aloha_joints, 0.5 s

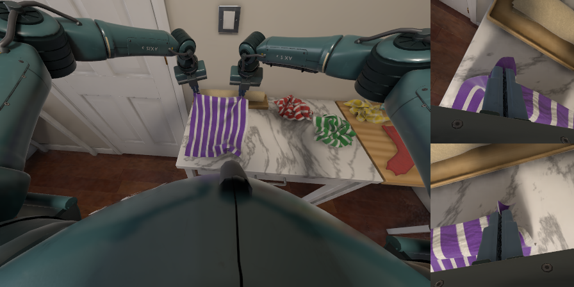R joints 96 9 -109 60 -92 65 -126, 641 -53 1005, 35 0 -94, -1 -100 -1, 2. L joints 101 22 -116 68 -87 58 -114, 644 147 1006, 36 -1 -93, 29 -95 12, 2. Torso joints 457. Base. Head 6 54. Camera 101 7 1375, 58 6 -81, 10 -100 0
[1.758, 0.382, -2.026, 1.194, -1.527, 1.015, -1.990, 0.02, 1.675, 0.162, -1.897, 1.048, -1.609, 1.130, -2.197, 0.02, 0.457, 0.000, 0.000, 0.000, 0.098, 0.951]

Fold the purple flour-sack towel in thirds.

[1.631, 0.263, -1.994, 0.896, -1.492, 0.979, -2.152, 0.03, 1.562, 0.028, -1.879, 0.708, -1.591, 1.072, -2.393, 0.03, 0.457, 0.000, 0.000, 0.000, 0.099, 0.949]
